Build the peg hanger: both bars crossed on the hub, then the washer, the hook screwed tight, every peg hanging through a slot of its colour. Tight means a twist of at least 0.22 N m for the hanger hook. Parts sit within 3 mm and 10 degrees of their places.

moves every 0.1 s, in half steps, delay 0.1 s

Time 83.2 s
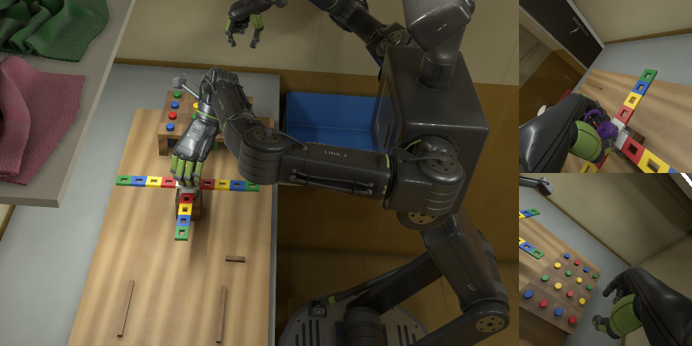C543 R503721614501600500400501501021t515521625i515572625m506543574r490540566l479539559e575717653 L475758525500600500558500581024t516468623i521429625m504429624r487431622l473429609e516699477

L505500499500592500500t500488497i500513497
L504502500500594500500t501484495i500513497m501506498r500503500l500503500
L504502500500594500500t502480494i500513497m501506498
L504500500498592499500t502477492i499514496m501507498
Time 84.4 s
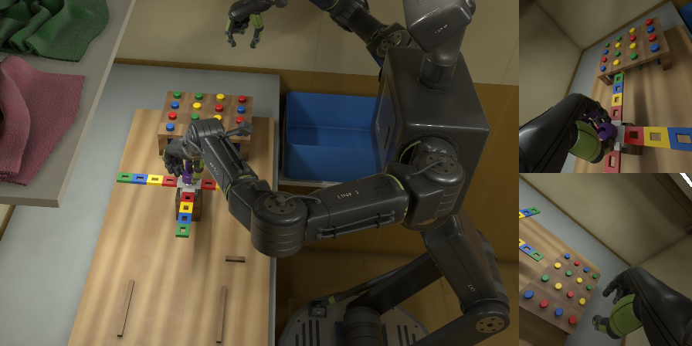C543 R503721614501600500400501501021t515521625i515572625m506543574r490540566l479539559e575717653 L477757524499600499541499409023t514469623i522431625m503431625r487436622l473434609e522701436

L506502497500596496500
L506504497500596496500
L506502497500596496500
L505502499500588496500
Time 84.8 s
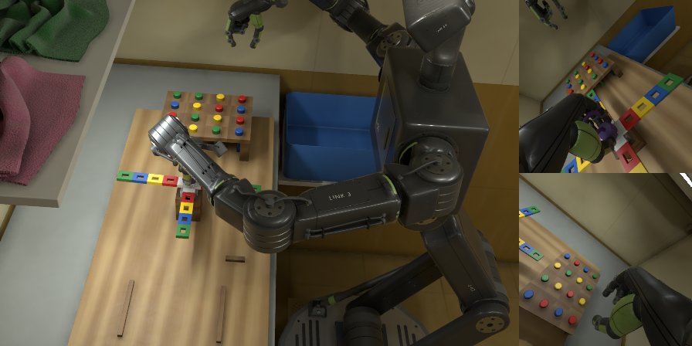C543 R503721614501600500400501501021t515521625i515572625m506543574r490540566l479539559e575717653 L476757523498600500464499407023t515469623i522432625m504431625r487436622l473434609e518710450

L507502500500552496500
L507502500499518497500
hold
hold
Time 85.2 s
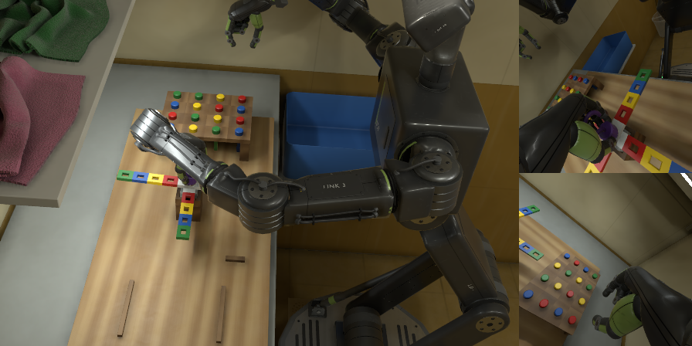C543 R503721614501600500400501501021t515521625i515572625m506543574r490540566l479539559e575716653 L476757523499600501443500418023t516470623i522432625m504432625r487436622l473434609e517710457

L507500500499490497500t501484495i499511497m501506498
L505500499499472497500t500495499i500503499m500502499
L505500496498440499500t500501500i500499500m500499500r500499500l500499500e514500436
L505498496500412500500t501503500i500496500m500496500r500496500l500496500
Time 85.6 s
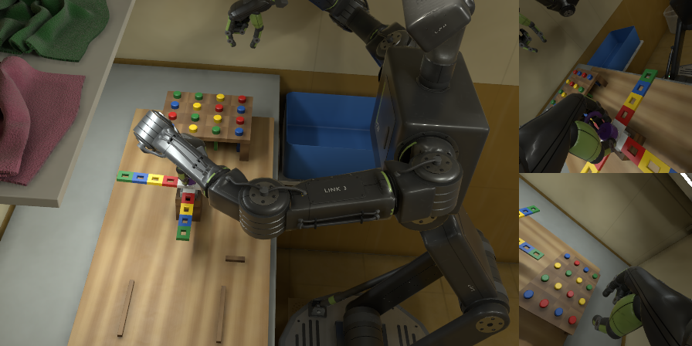C543 R503721614501600500400501501021t515521625i515572625m506543574r490540566l479539559e575717653 L476757523499600500463499407025t514472624i522432625m504431625r487436622l473434609e518710450

L506498497501406498500t502505500i500494500m500494500r500493500l500493500e522480421
L507498500503410499500t501510500i499492500m500492500r500490500l500489500e518458441
L504496500502418501500t500508500i499496500m500493500r500491500
L503496502502424501500m500498500
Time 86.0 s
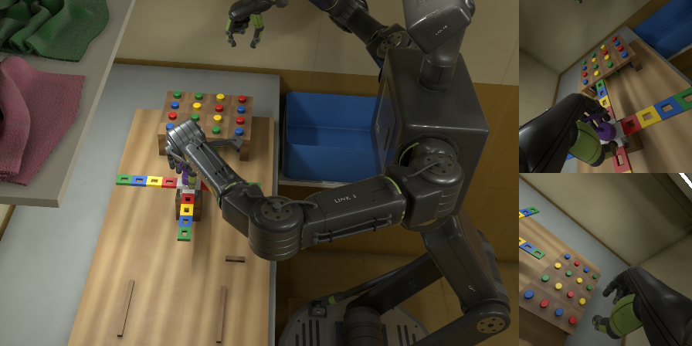C543 R503721614501600500400501501021t515521625i515572625m506543574r490540566l479539559e575717653 L477758523500600500521500402039t515479624i522425625m504424625r487428622l473425610e521705438

L502496501502428501500m500502500
L502498501502428501500t500500501e501488498
L502496501502422501500
L502496501502418501500
